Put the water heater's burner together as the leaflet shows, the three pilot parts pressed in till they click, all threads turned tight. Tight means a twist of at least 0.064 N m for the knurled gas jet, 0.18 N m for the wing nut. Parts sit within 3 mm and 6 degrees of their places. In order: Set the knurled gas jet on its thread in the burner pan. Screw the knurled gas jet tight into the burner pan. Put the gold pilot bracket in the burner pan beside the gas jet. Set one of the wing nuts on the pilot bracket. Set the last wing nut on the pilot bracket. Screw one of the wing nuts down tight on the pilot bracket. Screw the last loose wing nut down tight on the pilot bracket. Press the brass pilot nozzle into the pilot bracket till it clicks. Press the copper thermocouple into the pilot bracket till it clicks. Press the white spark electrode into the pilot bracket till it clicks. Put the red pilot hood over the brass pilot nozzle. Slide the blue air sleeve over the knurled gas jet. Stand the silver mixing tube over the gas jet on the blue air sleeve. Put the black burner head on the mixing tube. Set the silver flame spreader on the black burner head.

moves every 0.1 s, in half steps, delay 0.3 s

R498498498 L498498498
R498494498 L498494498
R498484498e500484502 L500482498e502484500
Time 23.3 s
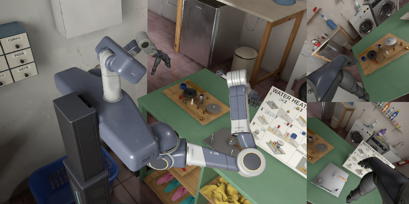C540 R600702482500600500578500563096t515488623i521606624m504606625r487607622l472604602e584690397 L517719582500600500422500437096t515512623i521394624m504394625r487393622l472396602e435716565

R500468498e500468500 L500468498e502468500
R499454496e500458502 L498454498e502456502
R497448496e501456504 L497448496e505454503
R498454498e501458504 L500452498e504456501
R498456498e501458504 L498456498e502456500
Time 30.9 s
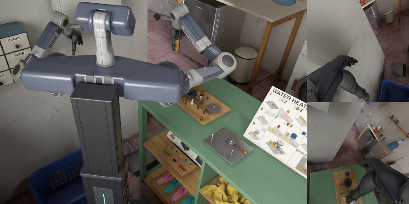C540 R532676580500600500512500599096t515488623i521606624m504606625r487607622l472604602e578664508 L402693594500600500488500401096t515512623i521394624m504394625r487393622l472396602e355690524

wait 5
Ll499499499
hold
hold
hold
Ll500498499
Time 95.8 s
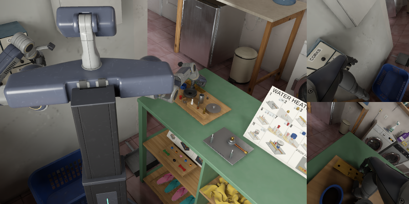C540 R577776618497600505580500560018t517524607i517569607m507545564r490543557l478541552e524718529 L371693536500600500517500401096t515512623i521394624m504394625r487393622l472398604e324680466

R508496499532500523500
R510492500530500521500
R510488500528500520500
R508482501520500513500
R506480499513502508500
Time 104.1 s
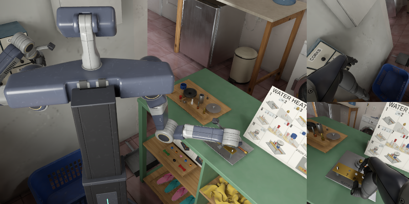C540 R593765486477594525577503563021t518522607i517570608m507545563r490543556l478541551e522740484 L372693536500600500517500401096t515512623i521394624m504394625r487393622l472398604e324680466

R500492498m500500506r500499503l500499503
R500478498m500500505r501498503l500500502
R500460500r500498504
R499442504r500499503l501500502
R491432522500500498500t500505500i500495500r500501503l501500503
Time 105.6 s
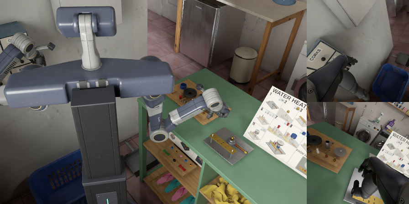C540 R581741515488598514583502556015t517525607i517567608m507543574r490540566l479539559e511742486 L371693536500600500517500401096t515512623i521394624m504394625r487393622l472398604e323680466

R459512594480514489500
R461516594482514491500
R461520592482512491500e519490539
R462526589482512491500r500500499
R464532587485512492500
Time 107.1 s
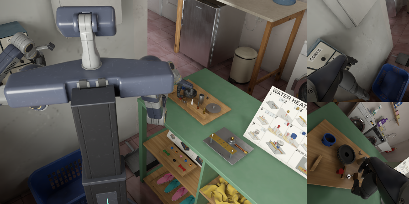C540 R554765577508597476595500532012t518527606i518566607m507543574r490540566l479539559e510737506 L371693536500600500517500401096t515512623i521394624m504394625r487393622l472398604e323680466

hold
R502514500
R504530499500502500500
R502538500
R502538498
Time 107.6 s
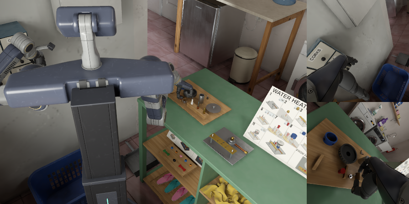C540 R554767577508597477595500532012t518527606i518566607m507543574r490540566l479539559e510737505 L371693536500600500517500401096t515512623i521394624m504394625r487393622l472398604e323680466

R500528498
R502518498
hold
hold
R500500498t500504500i500497501
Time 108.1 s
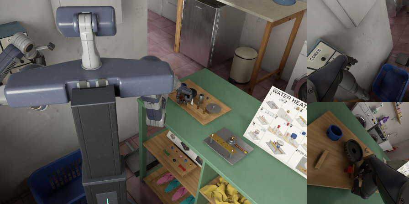C540 R554776577508597476595500531012t518527606i518566607m507543574r490540566l479539559e509738504 L371693536500600500517500401096t515512623i521394624m504394625r487393622l472398604e323680466

Rt500505500i501496501
Ri501496500
Rt500503500i501495500
Ri500495500
hold
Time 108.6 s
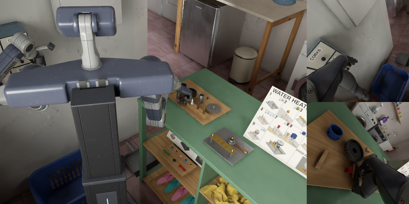C540 R554776577508597477595500531007t518531606i518563608m507543574r490540566l479539559e509738504 L371693536500600500517500401096t515512623i521394624m504394625r487393622l472398604e323680466

Ri499500500
Rt500500499i500499499l500500499
Rt500502498i500497498m500500497r500500497l500500497
hold
Rt500503499m500500497r500500497
Rt500501500i500498500m500500497r500500497l501501498
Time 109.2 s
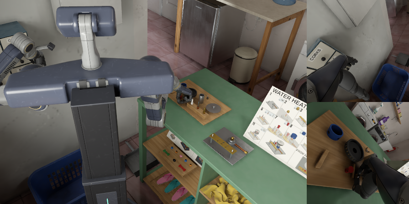C540 R554776577508597477595500531004t518532606i518560607m507543574r490540566l479539559e509738504 L371693536500600500517500401096t515512623i521394624m504394625r487393622l472398604e323680466

Rm500500497l501501498
R502498498r500501498l500501498
R502488498m500501499l500500499
R502476498
R500458500
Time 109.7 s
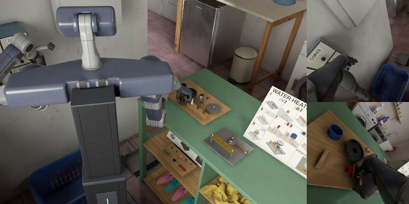C540 R554776577508597477595500531003t518533606i518559607m507543569r490540561l479540555e509738504 L371693536500600500517500401096t515512623i521394624m504394625r487393622l472398604e323680466

R502442498
R505424491
R510418478
R522430450500498500500
R535450421500494500500
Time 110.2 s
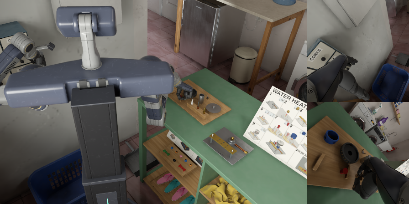C540 R554768577508597477595500531003t518533606i518559608m507544568r490541560l479540554e510737506 L371693536500600500517500401096t515512623i521394624m504394625r487393622l472398604e323680466

R543468406498492500500t500502499i501496499
R544478401498490500500
R544486401500488500500t500503499i501496498m500500499r500501499
R544490401500486500500i500495498m500500498l500500499
R544492401498486500500t500504499r499501498
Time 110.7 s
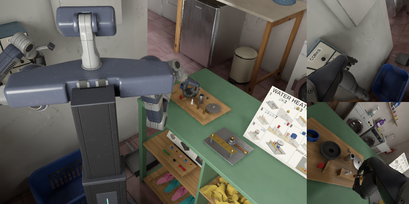C540 R563751559509597477593500536003t518533606i518558608m507544568r490541560l479540554e510740496 L371693536500600500517500401096t515512623i521394624m504394625r487393622l472398604e323680466

R544496401498486500500m500500498l500501498
R546498401500484498500i501496498r500500498
R546500401500484498500
R544502399500484500500
R544504399500484500500
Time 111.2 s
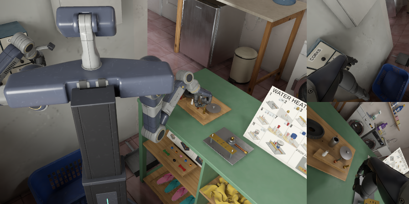C540 R574749535511597478589501546003t517533607i518558608m507544566r490542559l478541553e506743484 L371693536500600500517500401096t515512623i521394624m504394625r487393622l472398604e324680466

R546506401500484500500
R546508401500484500500
R544510401500486500500
R544512401500488500500
R543516404500490498500
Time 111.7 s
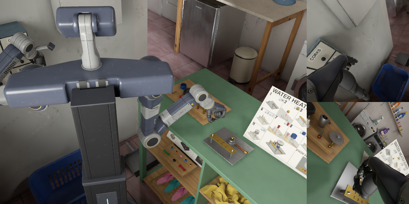C540 R587749506515597481580500561003t517533607i519558608m507544565r490542558l478541552e502743480 L371693536500600500517500401096t515512623i521394624m504394625r487393622l472398604e323680466

R542518410500492498500
R534520423498494500500e541496503
R527520441498496500500
R517520459
R512518476t501503499
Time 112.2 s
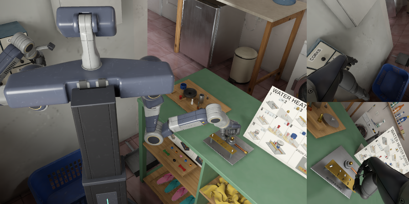C540 R598753483517597482574499568003t517533607i519558608m507544565r490542558l478541552e509743483 L371693536500600500517500401096t515512623i521394624m504394625r487393622l472398604e324680466

R506512487t500502499i500497498r500500501l501500501
R501504496m500500501r500500502l501499502
Rt500502499m500500502
hold
hold
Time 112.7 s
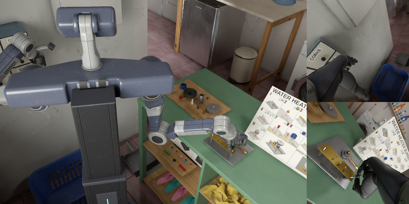C540 R603758473517597482572500569003t518533607i518558608m507544565r490542558l479541553e513742483 L372693536500600500517500401096t515512623i521394624m504394625r487393622l472398604e323680466

R498504500504500497500
R496508501507500495500
R498510500
R500510498
R500508498
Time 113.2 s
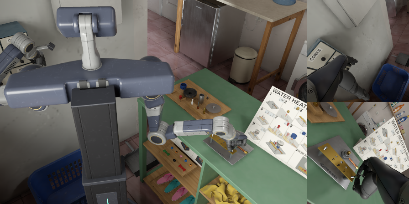C540 R602759473519597484572497569003t518533607i518558608m507544567r490542560l479540554e511743482 L372693536500600500517500401096t515512623i521394624m504394625r487393622l472398604e323680466

R502506500
hold
R500502500
R498502498
R496502499
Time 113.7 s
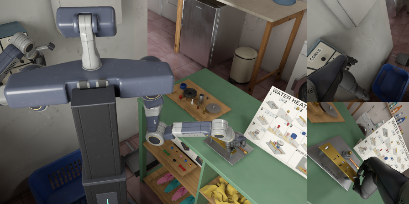C540 R602761473520597485572496569003t518533607i518558608m507544567r490542560l479540554e510743482 L372693536500600500517500401096t515512623i521394624m504394625r487393622l472398604e323680466

R497502496
R499502494
R501502494
R503502495
hold
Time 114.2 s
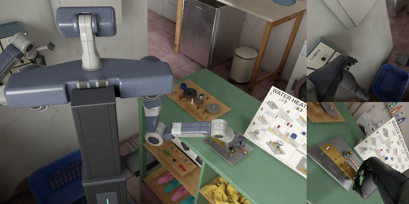C540 R602761473520597485572496569003t518533607i518558608m507544567r490542560l479540554e509743482 L371693536500600500517500401096t515512623i521394624m504394625r487393622l472398604e323680466

R504500499
hold
R502502502
R500504500
R498508500
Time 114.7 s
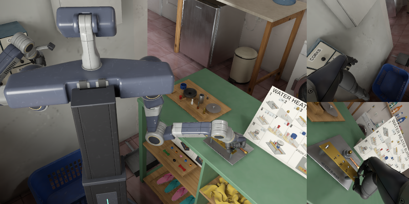C540 R602762473520597485572496569003t518533607i518558608m507544567r490542560l479540554e510743482 L371693536500600500517500401096t515512623i521394624m504394625r487393622l472398604e323680466

R500510498
R500508498
R502504498
hold
hold
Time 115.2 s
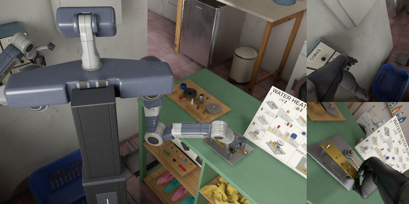C540 R602763473520597485572496569003t518533607i518558607m507544567r490542560l479540554e509743482 L371693536500600500517500401096t515512623i521394624m504394625r487393622l472398604e323680466

Rt500501499i500498499
Rt500501500i500499500
Rt500499500i500501500
Rt500497501i500503500
Rt500496500i500504500
Rt500494500i499507500m500500501r500500501l500500501
Ri499506500m500499504r500499503l500499502
R500498498t499498499m500499505r500499505l500498503
Rm500500505
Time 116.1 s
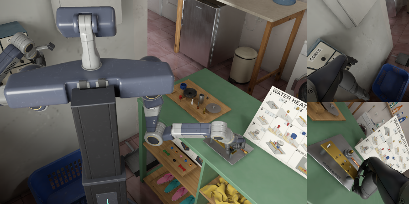C540 R602764473520597485572496569009t518529607i518562608m507544567r490542560l479540554e509743482 L372693536500600500517500401096t515512623i521394624m504394625r487393622l472398604e323680466

Rr500499503l500500502
R500494498t500501500m499500502l500500502
R500480498r500500501
R500462500l500500502
R500442502
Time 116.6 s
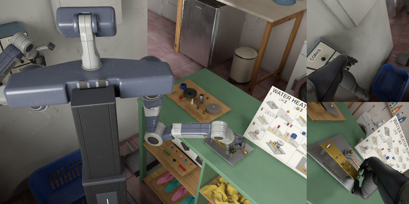C540 R602763473520597485572496569013t517527606i517566608m507544573r490540565l479539558e509743482 L371693536500600500517500401096t515512623i521394624m504394625r487393622l472398604e323680466

R499428516
R495428545502502502500
R494438572503506504500
R493452590503512504500
R490466599503516504500
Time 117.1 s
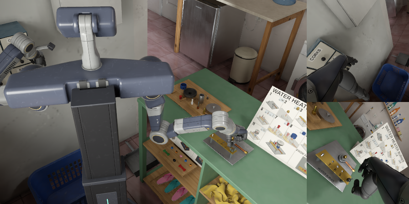C540 R602749476520597485573496569012t517527606i517566608m506543574r490540566l478539560e515742483 L372693536500600500517500401096t515512623i521394624m504394625r487393622l472398604e323680466

R491476601505520503500
R491484603505522505500
R491490603507524505500
R491496603507526505500
R491500603507526505500
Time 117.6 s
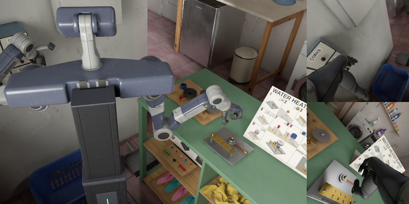C540 R599738505513598485583497556012t517527606i517566608m506543574r490541566l478539560e517741490 L371693536500600500517500401096t515512623i521394624m504394625r487393622l472398604e323680466

R491504603507526505500
R491508603509528505500
R491512603509528505500
R491514603509528503500e511482539
R489518601509528503500
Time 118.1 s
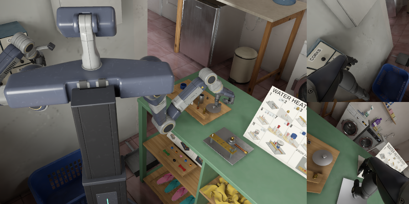C540 R596739534506599489594498533012t517527606i517566608m506543574r490541566l478539560e519738499 L372693536500600500517500401096t515512623i521394624m504394625r487393622l472398604e323680466

R488522599509526503500
R490528599509522503500
R490534597508520501500
R489540593506518501500
R491548589506516499500
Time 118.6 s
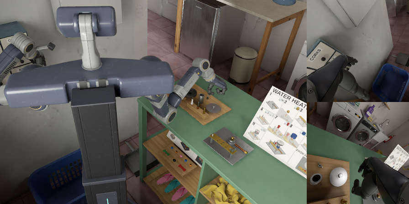C540 R593745563501600496600500509012t517527606i517566608m506543574r490541566l478539560e521732511 L372693536500600500517500401096t515512623i521394624m504394625r487393622l472398604e323680466

R493554578506512499500
R494560560504506499500
R494556539502502500500
R497546519
R501530504
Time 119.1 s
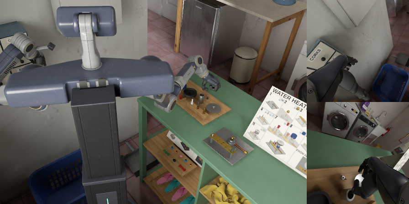C540 R590757585500600499600500497012t517527606i517566608m506543574r490541566l478539560e521726521 L372693536500600500517500401096t515512623i521394624m504394625r487393622l472398604e323680466

R500514498
R500502498
hold
hold
R501514496500502500500
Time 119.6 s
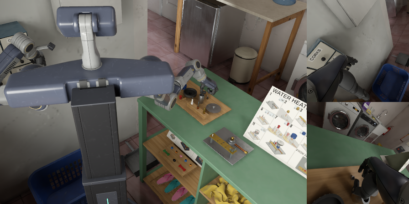C540 R590766589500600500600500496012t517527606i517566608m506543574r490541566l478539560e521724523 L372693536500600500517500401096t515512623i521394624m504394625r487393622l472398604e323680466

R503530493
R503538493
R502534498
R500526498
R500518498
hold
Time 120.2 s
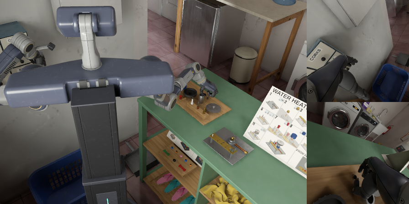C540 R590773588500600500600500495012t517527606i517566608m506543574r490541566l478539560e522725522 L372693536500600500517500401096t515512623i521394624m504394625r487393622l472398604e323680466

hold
Rt500504500i500496500
Rt500505500i500495500
hold
Ri501495500
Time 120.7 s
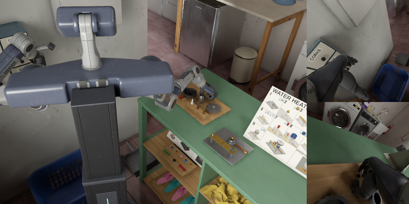C540 R590776588500600500600500495012t517527606i517566608m506543573r490541566l478539560e522725522 L372693536500600500517500401096t515512623i521394624m504394625r487393622l472398604e323680466

Ri501495500
Rt501502500i501495500
Rt500503500i500495500
Rt501500499i500499499
Rt500502498i500497497m500501499r500500499l501501498
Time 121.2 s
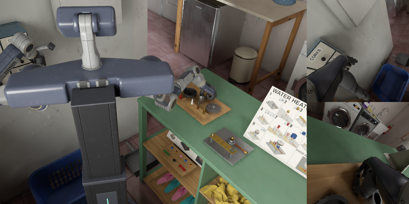C540 R590776588500600500600500495004t517532606i519559608m506543573r490541566l478539560e522725522 L372693536500600500517500401096t515512623i521394624m504394625r487393622l472398604e323680466

Rm501500497r500500497
Rt500504498i501496498l501500497
Rt500503499m500500497r500500497l500500497
Rt500501500m500500497r500500497
Ri500497499m500500497l500500498
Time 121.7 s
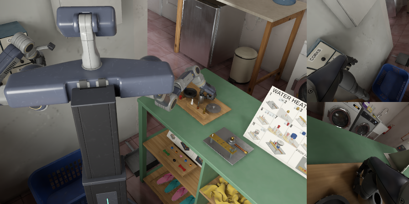C540 R590776588500600500600500495002t518534606i518558607m506543572r490541564l479540558e522725522 L372693536500600500517500401096t515512623i521394624m504394625r487393622l472398604e323680466

Rm500501498r499501498l500501498
Rl500501499
R500488498
R500476498
R500462498
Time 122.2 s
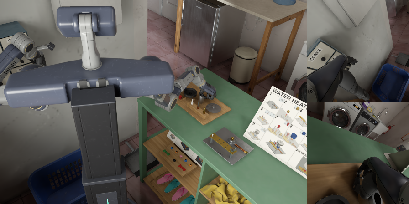C540 R590776588500600500600500495002t518534606i518558608m507544568r490541560l479540554e522725522 L372693536500600500517500401096t515512623i521394624m504394625r487393622l472398604e323680466

R499448494
R498434478500502502500
R497430458500504502500
R493442432500510500500
R491456412500516500500
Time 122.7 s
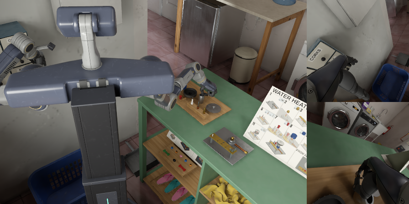C540 R590768588500600500600500495003t518534606i518558608m506544567r490541560l478541554e521725522 L372693536500600500517500401096t515512623i521394624m504394625r487393622l472398604e323680466

R489468400500522500500t499501499
R491478396498526500500i501496498
R491486396498530500500t499502499i501495498m500500499l500500499
R491490396498532500500t500503499r500501499
R490494394498534500500i501495498m500500498r500501498l500500498
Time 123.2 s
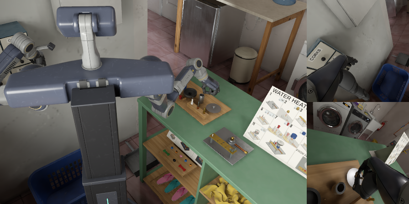C540 R588754567500600501598500481003t518534606i518558608m506544567r490541560l478541554e516733512 L372693536500600500517500401096t515512623i521394624m504394625r487393622l472398604e323680466

R490498394498534502500
R490500394498534502500m500500498l501501499
R490502394500534500500
R490506394498532500500
R490508394498530500500
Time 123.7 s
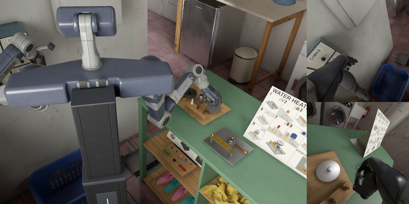C540 R585752539500600500588500453002t517534606i519558608m506544565r490542558l478541553e512738502 L371693536500600500517500401096t515512623i521394624m504394625r487393622l472398604e323680466

R489512400498524500500t500502499
R491514408500520500500t499501499i500497498m500500501l500499501
R493514422500514500500m500500502r500500501
R493516436498508500500m500500503r500499502l500499502
R497518456t500501500i501496498
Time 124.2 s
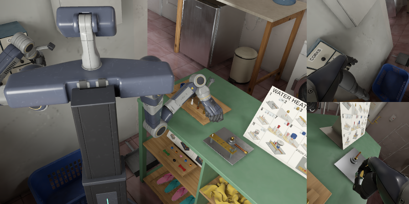C540 R582754511500600500573500432002t517534606i519558608m506544564r490542558l479541552e506742490 L371693536500600500517500401096t515512623i521394624m504394625r487393622l472398604e323680466

R498516474
R500508488
R501502496
hold
hold
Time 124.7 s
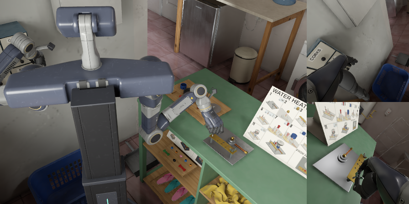C540 R581758498500600500569500428003t517533606i519558608m506544567r490541560l478540554e502743483 L371693536500600500517500401096t515512623i521394624m504394625r487393622l472398604e323680466

hold
R500500498
R502504498498500500500
R502510498496500501500
R502512498494500501500
R502510498
R502508500
R502506500
